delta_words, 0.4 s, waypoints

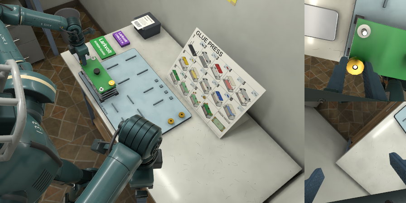R -4 617 195, 0 100 0, -7 0 100, 110. L -298 947 849, 0 100 0, 57 0 -82, 27. Base. Camera 1054, 3 84 55, 100 -4 0

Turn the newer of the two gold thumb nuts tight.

L left 1 cw 54 close 6 B500500500
